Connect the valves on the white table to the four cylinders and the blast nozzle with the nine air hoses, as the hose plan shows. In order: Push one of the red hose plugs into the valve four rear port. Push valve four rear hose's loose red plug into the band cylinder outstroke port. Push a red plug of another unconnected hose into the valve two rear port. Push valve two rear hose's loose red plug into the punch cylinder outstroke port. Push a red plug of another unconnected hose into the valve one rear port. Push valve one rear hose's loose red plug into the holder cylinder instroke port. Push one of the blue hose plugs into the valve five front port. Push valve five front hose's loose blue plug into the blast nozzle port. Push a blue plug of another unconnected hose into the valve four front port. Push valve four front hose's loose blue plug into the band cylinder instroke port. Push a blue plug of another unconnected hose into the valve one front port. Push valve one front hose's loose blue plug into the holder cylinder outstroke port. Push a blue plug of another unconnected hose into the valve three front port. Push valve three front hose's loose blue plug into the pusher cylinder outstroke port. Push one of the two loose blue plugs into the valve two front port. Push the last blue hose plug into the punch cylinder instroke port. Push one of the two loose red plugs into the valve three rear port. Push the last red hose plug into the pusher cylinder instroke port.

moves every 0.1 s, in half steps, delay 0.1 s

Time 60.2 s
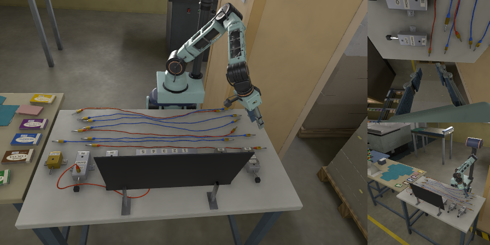C542 R596672446551586505465515592051e558593528

R553584510516520489500e531530485
R538590508516518489500e529534477
R526584503514518490500e526532474
R515570502512516490500e521528477
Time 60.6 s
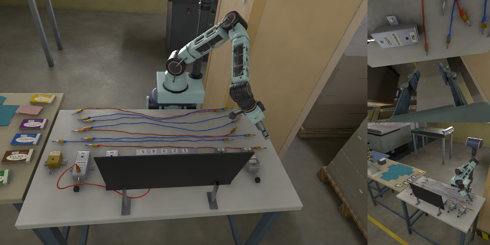C542 R607690448559580508479506598058e565600525

R506552500510514491500
R502532501507510494500
R500512500
hold
